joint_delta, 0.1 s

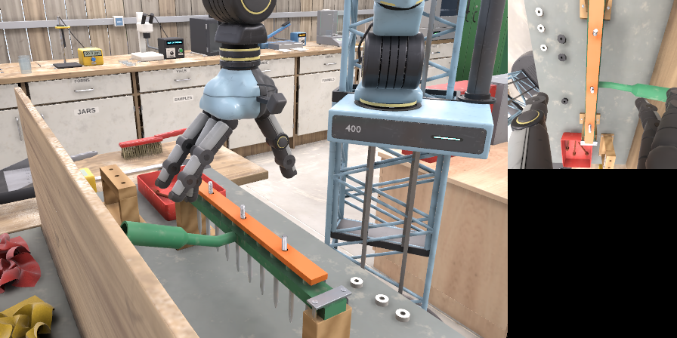R joints -11 22 -31 117 16 45 5, 597 -148 220, 0 0 -100, 82 -57 0, 152, tips 0 -92 176, 30 123 158, 0 90 178, -30 121 159. Torso joints 523. Camera 1210 144 495, -85 -38 -36, -40 92 -1

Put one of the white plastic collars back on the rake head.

R512491523507485495424499t500505500i500501499m500494500r500503497
